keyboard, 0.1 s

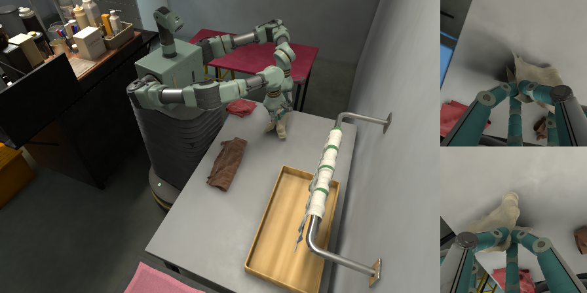R 214 873 979, 15 99 7, -98 15 -10, 4, tips 0 -16 145, 2 -1 146, -12 4 146. L 258 871 1075, 5 99 -16, 58 -16 -80, 4, tips 0 17 146, 3 2 147, -9 -2 147. Base. Camera 1769, -3 73 68, 100 4 0

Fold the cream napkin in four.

R> a4 r1 s4 k1 l2 x3 L> a4 r1 s4 k1 l1 z2
